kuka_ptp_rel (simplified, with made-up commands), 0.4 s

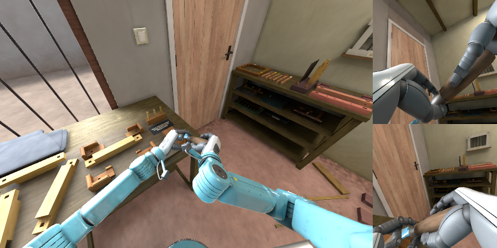R joints 30 21 -60 134 -33 -107 125, 457 -109 184, 73 34 -60, 47 -88 8, 38, tips 14 20 124, 21 73 125, 4 73 125. L joints 31 18 -51 93 -24 5 82, 501 -81 154, 29 -85 -43, -60 18 -78, 11, tips 15 -28 124, 15 -63 125, 6 -45 63. Torso joints 315. Base. Head -9 43. Camera 148 -13 576, 72 -11 -68, -15 -99 0

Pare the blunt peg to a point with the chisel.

R: PTP_REL {A1 -1.86, A2 -0.32, A3 0.15, A4 -0.38, A5 -3.04, A6 1.57, A7 0.74}
L: PTP_REL {A1 -0.05, A2 -0.02, A3 0.03, A4 -0.04, A5 -0.02, A6 0.05, A7 -0.03}
L: GRIP(0.0)
